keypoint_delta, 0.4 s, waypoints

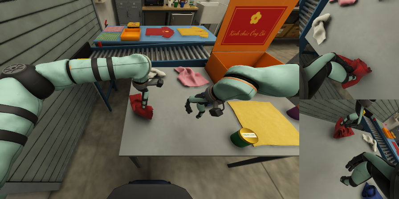R 185 363 224, 14 97 -22, -55 26 79, 26, tips 12 20 104, 17 59 105, 3 59 105. L -26 389 284, -6 83 -55, -9 -56 -83, 1, tips 12 -27 105, 18 -40 105, 3 -41 105. Base. Head 0 36. Camera 474, 0 77 64, 100 0 0

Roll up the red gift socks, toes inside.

R500500500503499497498501504t500500500i500500500m500500500 L496504507505497497503493489t507457474i496526483m501513491
